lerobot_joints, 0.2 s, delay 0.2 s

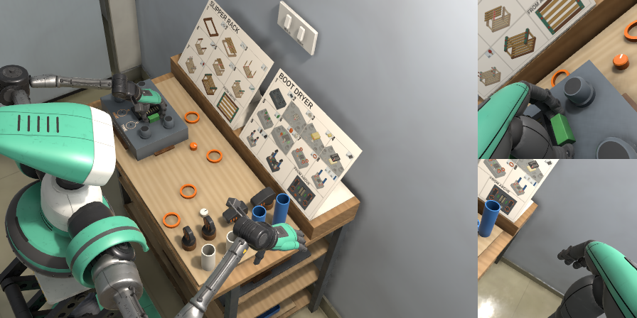R joints 57 106 -21 115 100 -74 20, 431 -411 1105, 0 0 -100, 100 0 0, 96, tips 15 -12 123, 21 106 124, 4 106 125, -13 107 122, -28 104 102. L joints 119 95 -120 121 62 -49 36, 474 381 856, 1 1 -100, -100 1 -1, 40, tips 15 -18 125, 24 -73 126, 7 -73 126, -10 -43 56, -22 -42 51. Torso joints 202. Base. Camera -104 -943 2378, 38 51 -77, 84 -54 5
{"right_j1.pos": 56.7, "right_j2.pos": 105.6, "right_j3.pos": -20.7, "right_j4.pos": 115.1, "right_j5.pos": 99.8, "right_j6.pos": -74.2, "right_j7.pos": 19.6, "right_grip.pos": 100, "right_thumb_x.pos": 14.9, "right_thumb_y.pos": -12.0, "right_thumb_z.pos": 123.1, "right_index_x.pos": 21.1, "right_index_y.pos": 105.6, "right_index_z.pos": 124.2, "right_middle_x.pos": 3.9, "right_middle_y.pos": 106.3, "right_middle_z.pos": 125.3, "right_ring_x.pos": -12.5, "right_ring_y.pos": 106.7, "right_ring_z.pos": 121.6, "right_little_x.pos": -28.2, "right_little_y.pos": 104.4, "right_little_z.pos": 102.2, "left_j1.pos": 119.0, "left_j2.pos": 94.8, "left_j3.pos": -119.6, "left_j4.pos": 120.6, "left_j5.pos": 61.8, "left_j6.pos": -49.3, "left_j7.pos": 35.6, "left_grip.pos": 42, "left_thumb_x.pos": 15.0, "left_thumb_y.pos": -18.1, "left_thumb_z.pos": 124.5, "left_index_x.pos": 23.7, "left_index_y.pos": -73.2, "left_index_z.pos": 125.7, "left_middle_x.pos": 6.5, "left_middle_y.pos": -73.1, "left_middle_z.pos": 125.8, "left_ring_x.pos": -9.9, "left_ring_y.pos": -43.2, "left_ring_z.pos": 55.6, "left_little_x.pos": -21.7, "left_little_y.pos": -41.7, "left_little_z.pos": 50.8, "t1.pos": 201.9, "forward.pos": 0.0, "left.pos": 0.0, "turn_left.pos": 0.0}

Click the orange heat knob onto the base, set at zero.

{"right_j1.pos": 56.8, "right_j2.pos": 105.6, "right_j3.pos": -20.7, "right_j4.pos": 115.1, "right_j5.pos": 99.8, "right_j6.pos": -74.2, "right_j7.pos": 19.6, "right_grip.pos": 100, "right_thumb_x.pos": 14.9, "right_thumb_y.pos": -12.0, "right_thumb_z.pos": 123.1, "right_index_x.pos": 21.1, "right_index_y.pos": 105.6, "right_index_z.pos": 124.3, "right_middle_x.pos": 3.9, "right_middle_y.pos": 106.3, "right_middle_z.pos": 125.3, "right_ring_x.pos": -12.6, "right_ring_y.pos": 106.7, "right_ring_z.pos": 121.6, "right_little_x.pos": -28.2, "right_little_y.pos": 104.3, "right_little_z.pos": 102.2, "left_j1.pos": 120.8, "left_j2.pos": 95.0, "left_j3.pos": -115.3, "left_j4.pos": 121.6, "left_j5.pos": 66.4, "left_j6.pos": -54.1, "left_j7.pos": 31.9, "left_grip.pos": 51, "left_thumb_x.pos": 15.0, "left_thumb_y.pos": -14.4, "left_thumb_z.pos": 124.6, "left_index_x.pos": 23.7, "left_index_y.pos": -78.3, "left_index_z.pos": 125.7, "left_middle_x.pos": 6.5, "left_middle_y.pos": -78.5, "left_middle_z.pos": 125.9, "left_ring_x.pos": -9.8, "left_ring_y.pos": -41.1, "left_ring_z.pos": 62.9, "left_little_x.pos": -20.7, "left_little_y.pos": -39.5, "left_little_z.pos": 57.3, "t1.pos": 201.9, "forward.pos": 0.2, "left.pos": 0.0, "turn_left.pos": 0.0}
